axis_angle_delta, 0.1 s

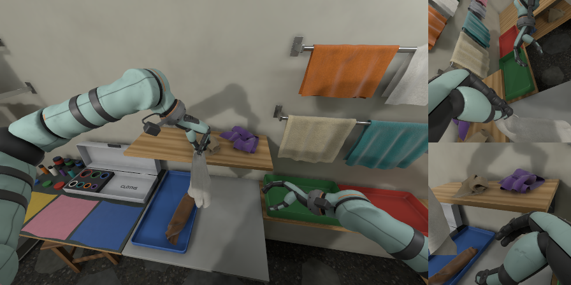R 397 -114 338, -14 80 -58, 98 18 1, 50, tips 13 8 105, 18 71 105, 4 70 105. L 410 103 496, 0 0 -100, -41 91 0, 0, tips 9 -40 104, 17 -37 104, 4 -44 108. Base. Head 9 36. Camera 85 13 770, 80 12 -59, 15 -99 0

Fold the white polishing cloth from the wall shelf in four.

right position: -1.0 1.7 -2.8; rotation: 0.97 0.19 -0.15 6.8; gripper: 5.0; thumb: 0.0 -0.1 0.0; index: 0.0 0.0 0.0; middle: 0.0 0.0 0.0
left position: 0.0 0.2 0.0; rotation: 0.06 0.02 -1.00 4.5; thumb: 0.5 -1.2 -0.4; index: 0.0 0.6 -0.3; middle: 0.0 1.1 -0.6
base: 0.0 0.0 0.0
head: 0.0 0.1
